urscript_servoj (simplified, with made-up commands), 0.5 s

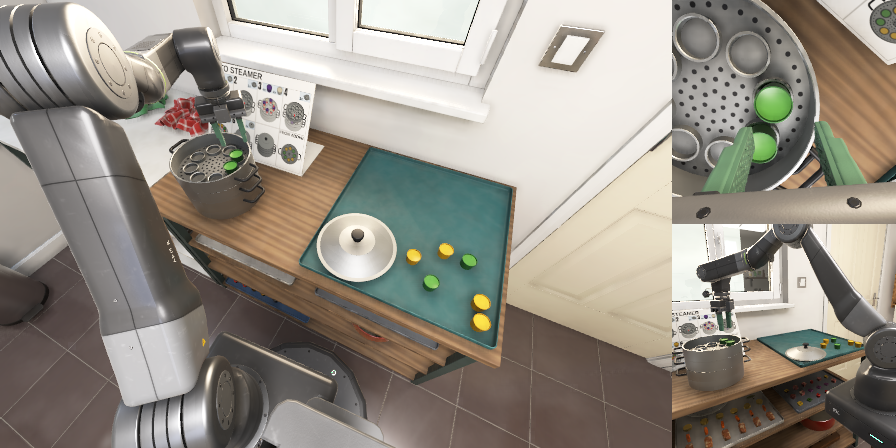R joints 56 47 53 0 80 -5, 354 -557 991, 0 0 -100, -78 -63 1, 49. Torso joints 414. Base. Camera -142 -71 1446, 21 -55 -81, -93 -36 0
servoj([0.9791, 0.8123, 0.9318, -0.0059, 1.3932, -0.0907])
rq_move(142)
set_torso([0.414])
set_base([0.000, 0.000, 0.0000])

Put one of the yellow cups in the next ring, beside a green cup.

servoj([1.1254, 0.6764, 1.1387, -0.0055, 1.3235, -0.2378])
rq_move(131)
set_base([0.000, 0.000, 0.0001])
